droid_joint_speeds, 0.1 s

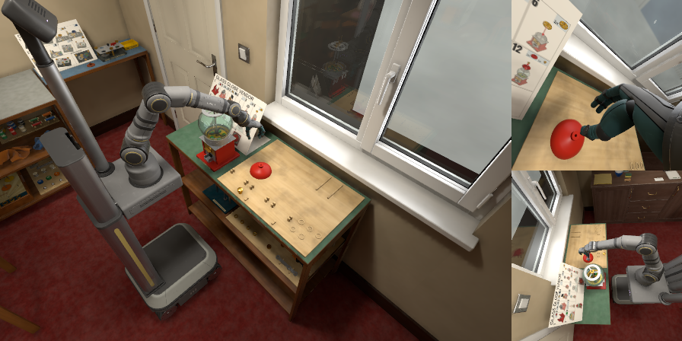R joints 36 25 18 99 -27 23 26, 545 -186 1006, -1 0 -100, 89 -45 -1, 36, tips 13 16 105, 20 64 105, 5 64 105. Torso joints 587. Base. Camera -182 -959 1920, 47 49 -74, 73 -69 0

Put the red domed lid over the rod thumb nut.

[1.09, 0.98, 1.02, -0.35, 0.05, 0.06, -1.80, 0.56, 0.000, 0.000, 0.000, 0.000, 0.000, 0.000, 0.000, 0.000, 0.000, 0.000, 0.000, 0.000, 0.00]
